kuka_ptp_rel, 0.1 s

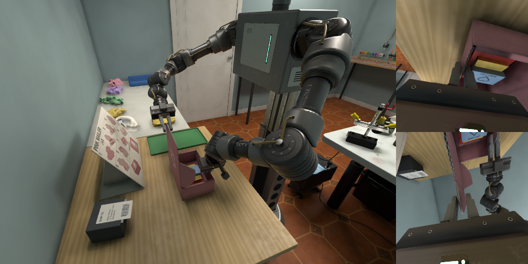R joints 60 31 -81 88 -35 16 49, 532 -12 258, 0 88 -47, -100 -1 -1, 19. L joints 51 34 -95 100 -44 -22 49, 384 108 59, 0 -42 -91, 100 0 0, 10. Torso joints 904. Base. Camera 645 684 667, -29 -80 -53, -94 35 0

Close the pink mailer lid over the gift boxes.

R: PTP_REL {A1 -0.24, A2 0.36, A3 0.00, A4 0.70, A5 0.52, A6 -0.69, A7 -0.76}
R: GRIP(14.1)
L: PTP_REL {A1 -0.01, A2 -0.06, A3 -0.01, A4 0.06, A5 -0.04, A6 -0.11, A7 0.08}
L: GRIP(7.3)
